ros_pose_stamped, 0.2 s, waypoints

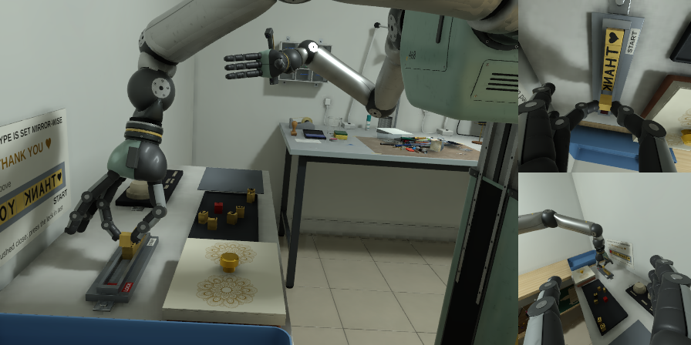R 454 -292 1124, 47 88 -7, 87 -47 -12, 126, tips 0 -75 145, 23 74 147, 0 74 147, -23 74 147. L 650 200 866, 9 35 -93, -99 0 -10, 13, tips 0 17 144, 23 -78 145, 0 -14 146, -23 -77 145. Base. Camera 474 819 1152, -5 -96 -27, -100 3 7
right_pose: {position: {x: 0.4542, y: -0.2923, z: 1.1240}, orientation: {x: -0.649, y: -0.337, z: -0.562, w: 0.386}}
right_gripper: {position: 0.1261}
right_thumb: {thumb_x: 0.0000, thumb_y: -0.0753, thumb_z: 0.1451}
right_index: {index_x: 0.0230, index_y: 0.0736, index_z: 0.1467}
right_middle: {middle_x: 0.0000, middle_y: 0.0736, middle_z: 0.1467}
right_ring: {ring_x: -0.0230, ring_y: 0.0736, ring_z: 0.1467}
left_pose: {position: {x: 0.6502, y: 0.2004, z: 0.8656}, orientation: {x: -0.700, y: 0.690, z: 0.090, w: 0.160}}
left_gripper: {position: 0.0131}
left_thumb: {thumb_x: 0.0000, thumb_y: 0.0167, thumb_z: 0.1444}
left_index: {index_x: 0.0230, index_y: -0.0783, index_z: 0.1450}
left_middle: {middle_x: 0.0000, middle_y: -0.0142, middle_z: 0.1460}
left_ring: {ring_x: -0.0230, ring_y: -0.0773, ring_z: 0.1447}
base: {forward: 0.0000, left: 0.0000, turn_left: 0.000}

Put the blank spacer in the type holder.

right_pose: {position: {x: 0.4544, y: -0.2922, z: 1.1239}, orientation: {x: -0.649, y: -0.337, z: -0.562, w: 0.386}}
left_pose: {position: {x: 0.6510, y: 0.2001, z: 0.8577}, orientation: {x: -0.702, y: 0.689, z: 0.092, w: 0.153}}
left_gripper: {position: 0.0000}
left_thumb: {thumb_x: 0.0000, thumb_y: 0.0088, thumb_z: 0.1416}
left_index: {index_x: 0.0230, index_y: -0.0785, index_z: 0.1447}
left_middle: {middle_x: 0.0000, middle_y: -0.0024, middle_z: 0.1411}
left_ring: {ring_x: -0.0230, ring_y: -0.0774, ring_z: 0.1447}
